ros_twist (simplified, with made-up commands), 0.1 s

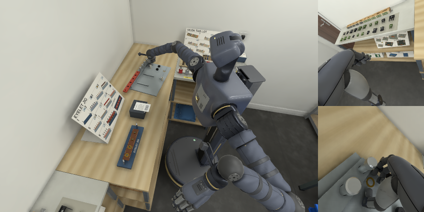R 296 -847 4, 1 0 -100, -28 -96 0, 18, tips 17 23 107, 17 70 107, 6 43 74, -10 40 66, -22 39 59. L 327 443 316, 0 0 -100, -97 -26 0, 96, tips 15 12 123, 21 -106 124, 4 -106 125, -13 -107 122, -28 -104 102. Base. Camera 475 560 990, -13 -64 -76, -98 17 2

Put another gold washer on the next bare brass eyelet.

right_twist: {linear: {x: 0.000, y: 0.000, z: 0.000}, angular: {x: 0.00, y: 0.00, z: 0.00}}
right_gripper: {position: 0.014}
right_thumb: {thumb_x: 0.011, thumb_y: 0.050, thumb_z: -0.002}
right_index: {index_x: 0.001, index_y: -0.038, index_z: 0.005}
right_middle: {middle_x: 0.000, middle_y: 0.000, middle_z: 0.000}
right_ring: {ring_x: 0.000, ring_y: 0.000, ring_z: 0.000}
right_little: {little_x: 0.000, little_y: 0.000, little_z: 0.000}
left_twist: {linear: {x: 0.000, y: 0.000, z: 0.000}, angular: {x: 0.00, y: 0.00, z: 0.00}}
left_gripper: {position: 0.096}
left_thumb: {thumb_x: 0.000, thumb_y: 0.000, thumb_z: 0.000}
left_index: {index_x: 0.000, index_y: 0.000, index_z: 0.000}
left_middle: {middle_x: 0.000, middle_y: 0.000, middle_z: 0.000}
left_ring: {ring_x: 0.000, ring_y: 0.000, ring_z: 0.000}
left_little: {little_x: 0.000, little_y: 0.000, little_z: 0.000}
cmd_vel: {linear: {x: 0.000, y: 0.000}, angular: {z: 0.00}}
